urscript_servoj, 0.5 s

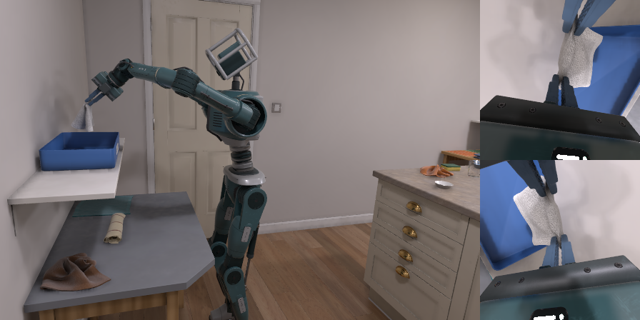R joints 118 21 -100 77 79 -59 -31, 658 -50 1315, 75 19 -64, 65 -1 76, 7. L joints 116 20 -99 74 80 -59 -35, 661 43 1314, 74 -21 -65, -66 2 -75, 7. Torso joints 499. Base. Camera 522 1512 1426, -32 -92 -24, -95 32 4
servoj([2.0519, 0.3661, -1.7525, 1.3356, 1.3830, -1.0221, -0.5450]) # right
rq_move(238) # right
servoj([2.0282, 0.3424, -1.7248, 1.2933, 1.3973, -1.0299, -0.6073]) # left
rq_move(239) # left
set_torso([0.499])
set_base([0.000, 0.000, 0.0000])

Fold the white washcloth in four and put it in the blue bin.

servoj([1.9497, 0.3102, -1.7718, 1.2014, 1.2983, -0.9127, -0.5694]) # right
rq_move(242) # right
servoj([1.9273, 0.2828, -1.7429, 1.1550, 1.3198, -0.9161, -0.6472]) # left
rq_move(242) # left
